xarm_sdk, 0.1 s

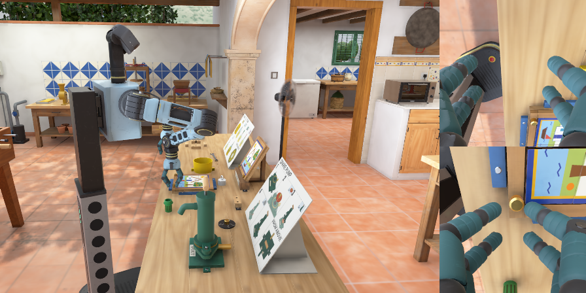R 274 -42 56, 0 0 -100, 91 -42 0, 22, tips 19 -19 131, 19 19 131, -19 20 131, -19 -20 131. L 380 299 111, 0 0 -100, 90 -43 0, 69, tips 18 42 131, 19 -43 132, -19 -43 131, -19 42 131. Base. Camera -265 -1492 706, 47 84 -29, 88 -48 1
right.set_servo_cartesian([273.7, -42.3, 55.5, 179.7, 0.2, 65.1])
right.set_gripper_position(167)
right.move_thumb(18.7, -18.8, 130.7)
right.move_index(18.6, 19.4, 131.1)
right.move_middle(-18.6, 19.7, 131.0)
right.move_ring(-18.6, -19.8, 131.0)
left.set_servo_cartesian([379.6, 298.6, 111.4, 179.8, -0.1, 64.6])
left.set_gripper_position(529)
left.move_thumb(18.4, 42.5, 131.3)
left.move_index(18.6, -43.2, 131.5)
left.move_middle(-18.6, -43.1, 131.0)
left.move_ring(-18.6, 42.4, 131.5)
base.move(0.0, 0.0, 0.0)

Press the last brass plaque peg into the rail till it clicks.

right.set_servo_cartesian([262.6, -36.6, 56.0, 179.8, 0.3, 65.1])
right.set_gripper_position(164)
right.move_thumb(18.7, -18.7, 130.8)
right.move_index(18.6, 19.0, 131.0)
right.move_middle(-18.6, 19.4, 131.1)
right.move_ring(-18.6, -18.8, 131.1)
left.set_servo_cartesian([379.5, 298.7, 111.3, 179.8, -0.2, 64.6])
left.move_thumb(18.4, 42.6, 131.3)
left.move_index(18.6, -43.5, 131.6)
left.move_middle(-18.6, -43.5, 131.4)
left.move_ring(-18.6, 42.1, 131.4)
